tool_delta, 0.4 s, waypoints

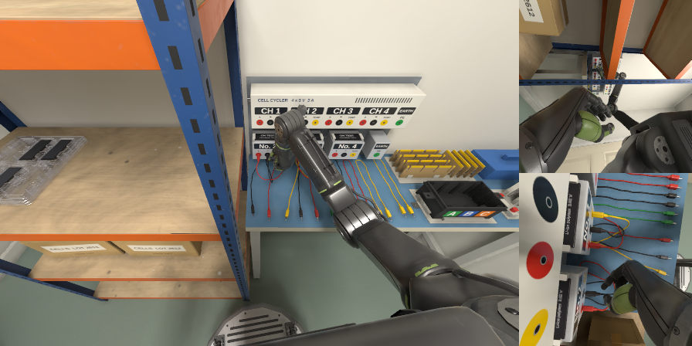R 49 510 523, -55 68 48, 67 71 -24, 0, tips 5 43 121, 17 64 126, 7 45 63, -10 42 56, -22 42 51. L -217 562 -60, 75 -66 5, -7 -15 -99, 10, tips 15 -34 125, 21 -59 126, 4 -59 126, -13 -60 122, -28 -62 109. Base. Head -9 49. Camera 609, 0 75 66, 100 0 0

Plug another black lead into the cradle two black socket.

R472505492485452432503t509491503i499498499m500499510r500498506l500499506 L500500500500500500499t500500500m500500500r500500500l500500500 B500500500
